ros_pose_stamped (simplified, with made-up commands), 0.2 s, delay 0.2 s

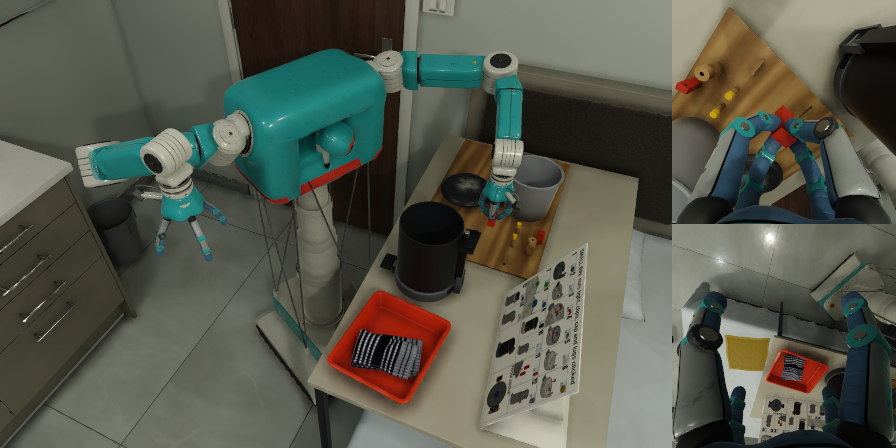R 320 -494 450, 0 0 -100, 0 100 0, 126, tips 0 -73 123, 72 0 123, 0 72 123, -72 0 123. L 495 287 186, 1 0 -100, 44 -90 0, 6, tips 0 10 122, 13 0 124, 0 -10 122, -13 0 123. Base. Camera 1149 -697 1239, -59 40 -70, 59 81 -3
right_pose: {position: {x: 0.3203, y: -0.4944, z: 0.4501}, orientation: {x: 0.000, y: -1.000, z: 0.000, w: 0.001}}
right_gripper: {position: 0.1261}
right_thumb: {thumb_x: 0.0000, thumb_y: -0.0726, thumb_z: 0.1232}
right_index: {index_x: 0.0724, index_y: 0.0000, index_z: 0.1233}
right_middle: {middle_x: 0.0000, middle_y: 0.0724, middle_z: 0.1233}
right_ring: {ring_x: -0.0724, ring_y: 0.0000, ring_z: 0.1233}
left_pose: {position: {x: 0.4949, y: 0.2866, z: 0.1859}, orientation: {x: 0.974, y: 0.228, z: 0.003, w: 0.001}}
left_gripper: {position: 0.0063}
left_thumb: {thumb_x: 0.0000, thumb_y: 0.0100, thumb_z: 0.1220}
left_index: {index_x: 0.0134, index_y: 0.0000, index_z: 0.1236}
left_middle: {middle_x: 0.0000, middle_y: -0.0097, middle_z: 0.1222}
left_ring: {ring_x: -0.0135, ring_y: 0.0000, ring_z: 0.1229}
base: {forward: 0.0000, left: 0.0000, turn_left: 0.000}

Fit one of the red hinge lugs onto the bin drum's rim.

right_pose: {position: {x: 0.3206, y: -0.4945, z: 0.4500}, orientation: {x: 0.000, y: -1.000, z: 0.000, w: 0.000}}
right_index: {index_x: 0.0723, index_y: 0.0000, index_z: 0.1233}
right_ring: {ring_x: -0.0723, ring_y: 0.0000, ring_z: 0.1233}
left_pose: {position: {x: 0.5139, y: 0.2256, z: 0.2586}, orientation: {x: 0.972, y: 0.237, z: 0.003, w: 0.001}}
left_gripper: {position: 0.0000}
left_thumb: {thumb_x: 0.0000, thumb_y: -0.0091, thumb_z: 0.1087}
left_index: {index_x: -0.0193, index_y: 0.0000, index_z: 0.0991}
left_middle: {middle_x: 0.0000, middle_y: 0.0187, middle_z: 0.1007}
left_ring: {ring_x: 0.0175, ring_y: 0.0000, ring_z: 0.1009}
